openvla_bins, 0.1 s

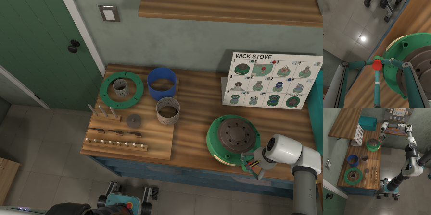R 395 261 907, 4 45 89, 6 -89 45, 27, tips 0 -20 199, 17 10 200, -17 10 200. Base. Camera 1893, -4 -45 -89

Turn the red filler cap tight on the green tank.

128 128 128 128 128 128 17 128 128 128 128 128 128 128 128 128 128 128 128
